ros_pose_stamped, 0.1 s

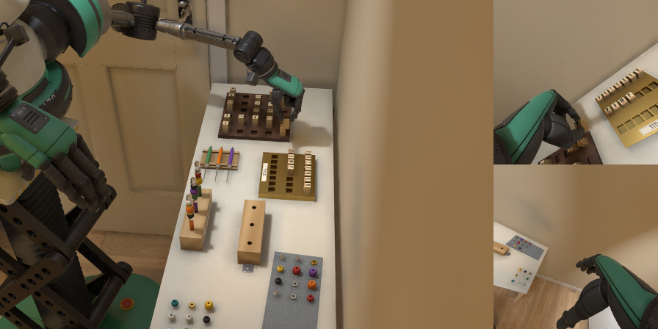R 368 -307 479, -1 0 -100, 100 0 -1, 96, tips 15 -12 123, 21 106 124, 4 106 125, -13 107 122, -28 104 102. L 507 420 106, 0 0 -100, -98 -22 0, 4, tips 15 -32 124, 16 -58 126, 6 -44 63, -10 -42 56, -22 -41 51. Base. Camera 795 -789 1036, -24 71 -66, 95 31 0
right_pose: {position: {x: 0.3676, y: -0.3074, z: 0.4788}, orientation: {x: -0.707, y: -0.707, z: 0.003, w: 0.003}}
right_gripper: {position: 0.0960}
right_thumb: {thumb_x: 0.0150, thumb_y: -0.0121, thumb_z: 0.1231}
right_index: {index_x: 0.0211, index_y: 0.1057, index_z: 0.1242}
right_middle: {middle_x: 0.0040, middle_y: 0.1063, middle_z: 0.1253}
right_ring: {ring_x: -0.0125, ring_y: 0.1067, ring_z: 0.1216}
right_little: {little_x: -0.0281, little_y: 0.1044, little_z: 0.1022}
left_pose: {position: {x: 0.5069, y: 0.4199, z: 0.1056}, orientation: {x: -0.781, y: 0.625, z: 0.000, w: 0.002}}
left_gripper: {position: 0.0037}
left_thumb: {thumb_x: 0.0148, thumb_y: -0.0322, thumb_z: 0.1241}
left_index: {index_x: 0.0157, index_y: -0.0577, index_z: 0.1258}
left_middle: {middle_x: 0.0064, middle_y: -0.0441, middle_z: 0.0631}
left_ring: {ring_x: -0.0099, ring_y: -0.0421, ring_z: 0.0564}
left_little: {little_x: -0.0219, little_y: -0.0412, little_z: 0.0513}
base: {forward: 0.0000, left: 0.0000, turn_left: 0.000}

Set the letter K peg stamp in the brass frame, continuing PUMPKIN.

right_thumb: {thumb_x: 0.0149, thumb_y: -0.0120, thumb_z: 0.1231}
left_pose: {position: {x: 0.5254, y: 0.3657, z: 0.1054}, orientation: {x: -0.781, y: 0.625, z: -0.001, w: 0.002}}
left_gripper: {position: 0.0000}
left_thumb: {thumb_x: 0.0161, thumb_y: -0.0479, thumb_z: 0.1194}
left_index: {index_x: 0.0182, index_y: -0.0418, index_z: 0.1199}
left_middle: {middle_x: 0.0063, middle_y: -0.0440, middle_z: 0.0627}
left_ring: {ring_x: -0.0100, ring_y: -0.0419, ring_z: 0.0564}
left_little: {little_x: -0.0215, little_y: -0.0411, little_z: 0.0517}
base: {forward: 0.0000, left: 0.0001, turn_left: 0.000}
